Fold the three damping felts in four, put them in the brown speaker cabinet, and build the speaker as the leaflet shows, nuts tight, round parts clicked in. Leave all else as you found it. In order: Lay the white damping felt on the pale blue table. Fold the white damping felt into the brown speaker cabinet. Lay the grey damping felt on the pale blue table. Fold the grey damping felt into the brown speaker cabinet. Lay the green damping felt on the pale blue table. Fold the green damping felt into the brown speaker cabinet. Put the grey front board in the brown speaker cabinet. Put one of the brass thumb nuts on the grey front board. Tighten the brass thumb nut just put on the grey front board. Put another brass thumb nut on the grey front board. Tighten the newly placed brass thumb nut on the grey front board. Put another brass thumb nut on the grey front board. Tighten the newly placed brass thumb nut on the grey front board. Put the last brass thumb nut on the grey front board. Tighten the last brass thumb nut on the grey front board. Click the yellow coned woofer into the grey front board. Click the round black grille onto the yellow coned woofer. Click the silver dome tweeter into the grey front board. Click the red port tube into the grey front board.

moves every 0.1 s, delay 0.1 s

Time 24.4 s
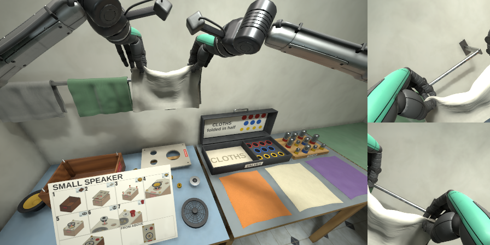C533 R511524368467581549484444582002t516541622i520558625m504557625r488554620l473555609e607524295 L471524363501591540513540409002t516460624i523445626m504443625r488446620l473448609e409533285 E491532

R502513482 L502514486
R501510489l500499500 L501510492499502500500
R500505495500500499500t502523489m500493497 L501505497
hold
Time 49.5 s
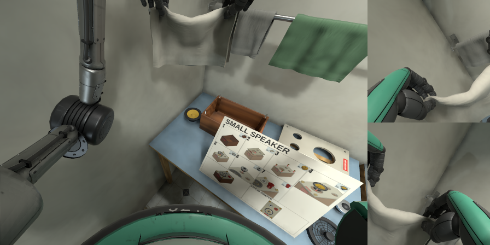C552 R530524358477581554498444583001t517541623i522558625m504556624r488553620l473554609e615519277 L490524361507592538496539408001t515460623i523445626m504443626r488446620l472449609e445563302 E500550

hold
hold
hold
hold
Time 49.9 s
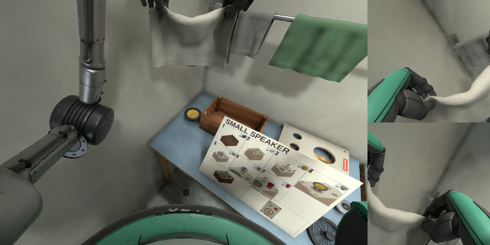C552 R530524358477581554498444583001t517541623i522558625m504556624r488553620l473554609e615519277 L490524361507592538496539408001t515460623i523445626m504443626r488446620l472449609e445563302 E500550

hold
hold
hold
hold
hold
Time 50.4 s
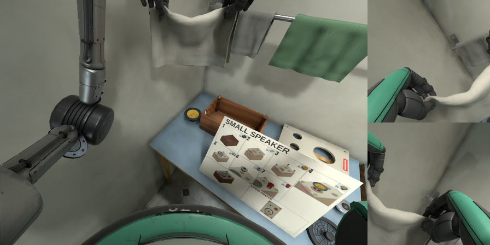C552 R530524358477581554498444583001t517541623i522558625m504556624r488553620l473554609e615519277 L490524361507592538496539408001t515460623i523445626m504443626r488446620l472449609e445563302 E500550

hold
R497507498500501499500 L498507500500501500500e496499500
R496515496500503499500 L498515502500503500500e486503498
R495527493500505498500 L498527504501506500500e476509495
R494536491499506497500 L499537505501509501500e471514491
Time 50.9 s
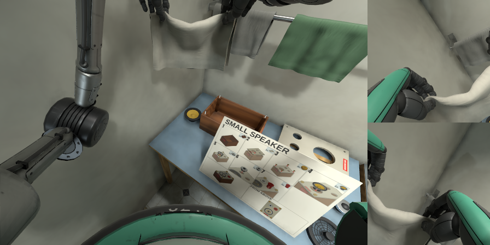C552 R530528357480581555500444583001t517541623i522558625m504556624r488553620l473554609e615520277 L490528362508592539493539408001t515460623i523445626m504443626r488446620l472449609e441564301 E500550

R493543490499508497500 L499544506500511501500e476521486
R492544490499508497500 L499545506500511500500e484524482
R492546489499508496500i498485494 L499547506500511500500
R493546489499509496500 L500547506501511501500
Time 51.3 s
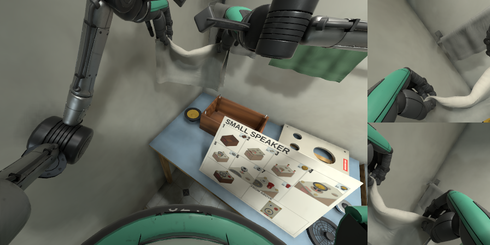C552 R528545353489582555506445583001t517541623i522558625m504556624r488553620l473554609e613523281 L490545364512592538479540411001t515460624i523445626m504443625r488446620l472449609e430573294 E500550

R493547489499509496500 L499547506501511501500
R493546489499508497500e490513512 L499546506501511501500
R493546489499508497500 L498546506501511500500
R493545490499509496500 L499546506501511500500
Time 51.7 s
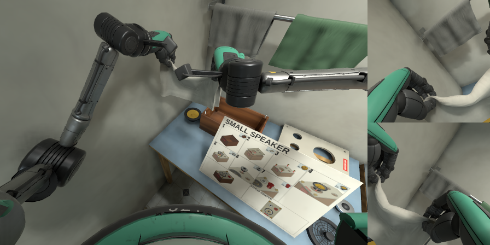C552 R526564349500583555514445582001t516541623i520558625m504556624r488553620l473554609e606529289 L491564367516591537465540416001t516460624i523445626m504444625r488446620l472449609e424583285 E500550

R493544491499508497500 L499545506501509500500
R494543492499506497500e488518509 L499544505500508501500
R497542495499504498500e494515504 L500541504500506501500
R498539498e496514501 L500538503
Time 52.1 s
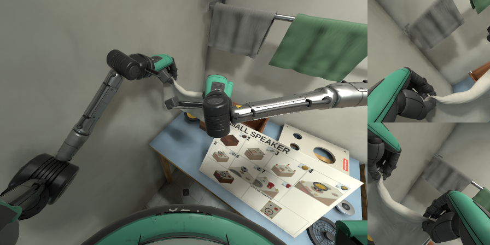C552 R525582345509584554520445581001t516541623i520558625m504557624r488553620l473554609e598537296 L491582369520591535454540421001t516460624i523445626m504444625r488446620l472449609e420588277 E500550

R499537500 L499537502
R500536500500501500500 L499537501
R500535501 L500535501
R500536501e501513497 L500535501
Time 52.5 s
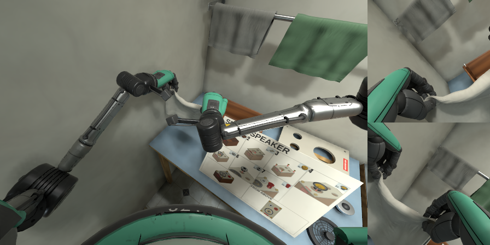C552 R525597345510584554521445581001t516541623i520558625m504557624r488553620l473554609e594544297 L491597370521591535453541422001t516460624i523445626m504444625r488446620l472449609e419592272 E500550

R500536501e499511498 L499536501
R500535501 L499536501
R500534501 L500535501
R499531501 L500531501
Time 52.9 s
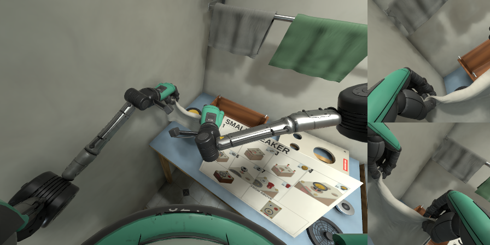C552 R526611346510584554521445581001t516541623i520558625m504557624r488553620l473554609e592550298 L492611370521591535453541422001t516460624i523445626m504444625r488446620l472449609e420594268 E500550

R499525500 L499524501
R499517500 L499517500
R499508500 L499509500
hold
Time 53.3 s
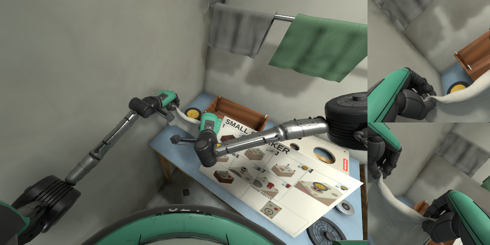C552 R526620346510584554521445581001t516541623i520558625m504557624r488553620l473554609e590556297 L492620370521591535453541422001t516460624i523445626m504444625r488446620l472449609e421596266 E500550

hold
hold
hold
R498501500e504494500 L498500499
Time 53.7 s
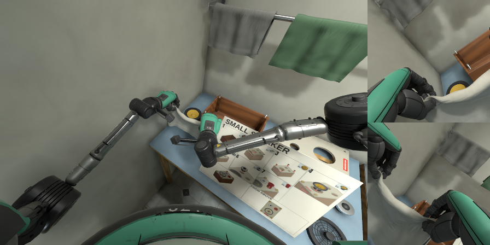C552 R526620346510584554521445581001t516541623i520558625m504557624r488553620l473554609e590556297 L492620371521591535453541422001t516460624i523445626m504444625r488446620l472449609e421596266 E500550

R497500499e504494500
L497501499
L498501500500501500500
hold
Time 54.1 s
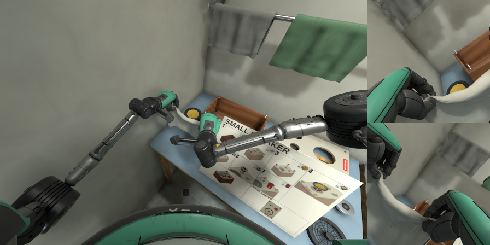C552 R525620346510584554521445581001t516541623i520558625m504557624r488553620l473554609e589555298 L492620370521591535453541422001t516460624i523445626m504444625r488446620l472449609e421596265 E500550

L499501500
hold
hold
hold
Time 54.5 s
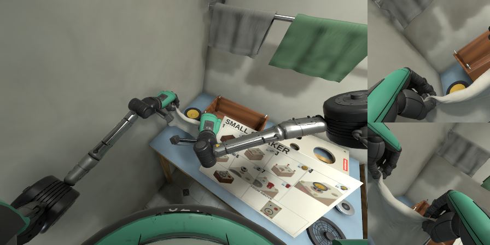C552 R525620346510584554521445581001t516541623i520558625m504557624r488553620l473554609e589555298 L492620370521591535452541422001t516460624i523445626m504444625r488446620l472449609e420596265 E500550

hold
hold
hold
hold
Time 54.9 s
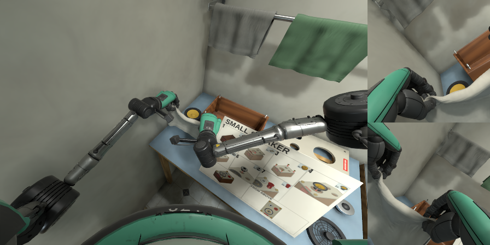C552 R525620346510584554521445581001t516541623i520558625m504557624r488553620l473554609e589555298 L492620370521591535452541422001t516460624i523445626m504444625r488446620l472449609e420596266 E500550

hold
hold
hold
hold
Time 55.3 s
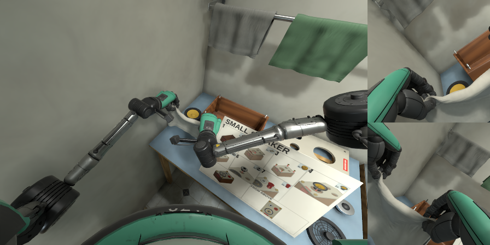C552 R525620346510584554521445581001t516541623i520558625m504557624r488553620l473554609e589555298 L492620370521591535452541422001t516460624i523445626m504444625r488446620l472449609e420596266 E500550

hold
hold
hold
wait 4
R500503502 L500503501
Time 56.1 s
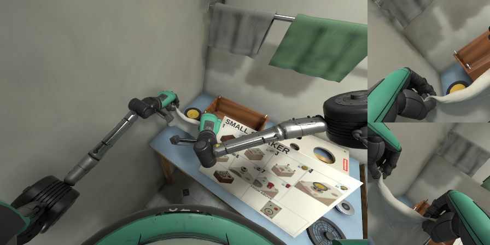C552 R525620346510584554521445581001t516541623i520558625m504557624r488553620l473554609e589555298 L492620370521591535452541422001t516460624i523445626m504444625r488446620l472449609e420596266 E500550

R501506503 L501506503
R503510505500499499500 L503509506
R504512507 L504512507
R504514507 L504514506
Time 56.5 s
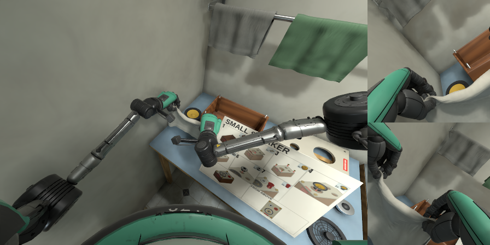C552 R526622347510584554520445581001t516541623i520558625m504557624r488553620l473554609e589556298 L493622372521591535452541422001t516460624i523445626m504444625r488446620l472449609e422596266 E500550

R501514504 L501514504
R497513498 L497514498500500499500
R493513493 L494513493
R492512490 L491513490
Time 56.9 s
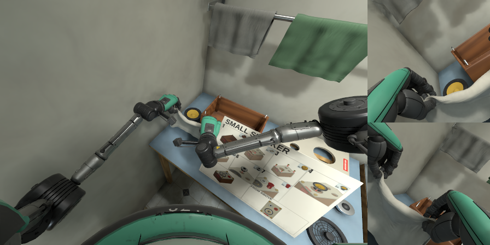C552 R527628348510584554520445581001t516541623i520558625m504557624r488553620l473554609e589558297 L493628372521591535453541422001t516460624i523445626m504444625r488446620l472449609e423596267 E500550

R490512488e496506500 L490513489
R490513488e495506500 L490513488
R490513488 L490513488
R490512488499500500500 L490512488
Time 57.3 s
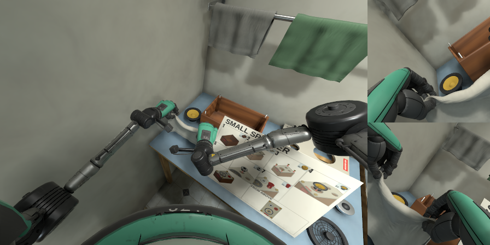C552 R523633343510584554520445581001t516541623i520558625m504557624r488553620l473554609e585562297 L490632368522591535453541422001t516460624i523445626m504444625r488446620l472449609e420598262 E500550

R490513488 L490514488
R490513488 L490513488
R491513488 L490513489
R491513489 L490514489
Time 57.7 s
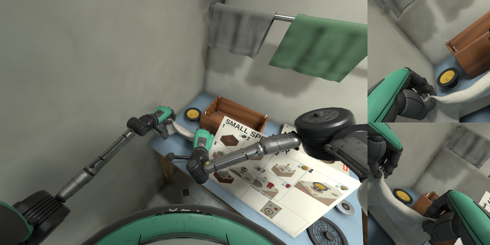C552 R520637338510584553520446582001t516541623i520558625m504557624r488553620l473554609e581567297 L486637363522591535453541422001t516460624i523445626m504444625r488446620l472449609e417598257 E500550

R490513489 L491513489
R490514489e494507498 L491514489
R491514489e494507498 L491514489
R491514489e495508497 L491515489
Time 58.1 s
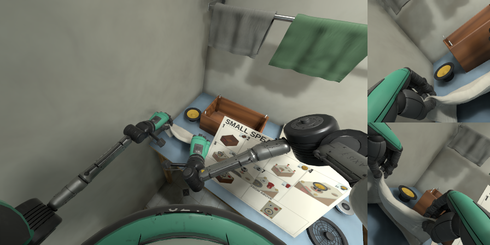C552 R516643334510584553520446582001t516541623i520558625m504557624r488553620l473554609e577571296 L483642358522591535453541422001t516460624i523445626m504444625r488446620l472449609e414598253 E500550

R491514489e495509496 L491514489
R491513489e495508496 L491514489
R491513489 L491514490
R490514489e498513491 L490515489
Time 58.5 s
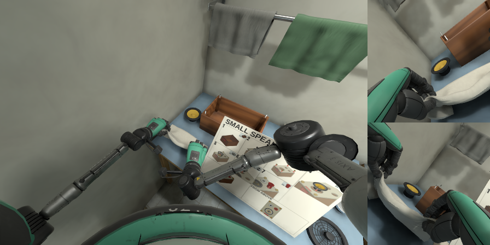C552 R513648329510584553520446582001t516541623i520558625m504557624r488553620l473554609e572575294 L480648354522591535453541422001t516460624i523445626m504444625r488446620l472449609e412598249 E500550

R491514489e501516488 L490514489
R491514489e500514489 L491514489
R491514488 L492514490
R491514489 L491515490
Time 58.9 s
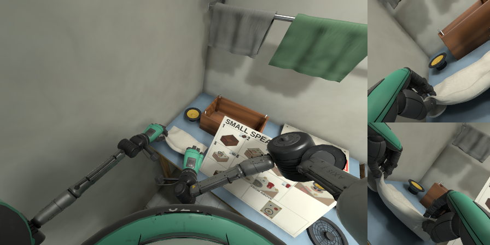C552 R510653325510584553520446582001t516541623i520558625m504557624r488553620l473554609e570582290 L476653349522591535453541422001t516460624i523445626m504444625r488446620l472449609e410598245 E500550

R491514489 L491515489
R491513490 L491514489
R492512490 L491513490
R493510492e502509490 L493510493
